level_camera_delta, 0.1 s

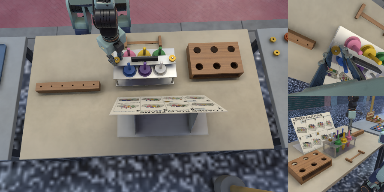R -117 874 467, 0 100 0, 71 0 70, 28. Base. Camera 1022, 1 95 32, 100 -1 0

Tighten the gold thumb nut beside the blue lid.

R501499501500499500514 B500500500
